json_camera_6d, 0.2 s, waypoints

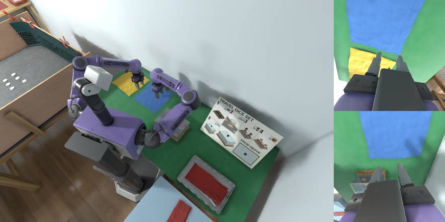R -56 -128 1275, 5 54 84, 53 -73 44, 45. L -215 -204 1333, 3 55 83, -52 72 -45, 44. Base. Camera 1146, -4 -54 -84
{"right": {"position": [-0.056, -0.128, 1.275], "rotation": [-0.850, -0.421, 0.317, 0.525, -0.728, 0.440], "gripper": 0.045}, "left": {"position": [-0.215, -0.204, 1.333], "rotation": [0.853, 0.419, -0.311, -0.520, 0.723, -0.455], "gripper": 0.044}, "base": [0.000, 0.000, 0.000]}

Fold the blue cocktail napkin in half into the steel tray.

{"right": {"position": [-0.049, -0.140, 1.299], "rotation": [-0.801, -0.488, 0.348, 0.597, -0.690, 0.408], "gripper": 0.045}, "left": {"position": [-0.198, -0.228, 1.365], "rotation": [0.804, 0.479, -0.351, -0.593, 0.688, -0.420], "gripper": 0.044}, "base": [0.000, 0.000, 0.000]}
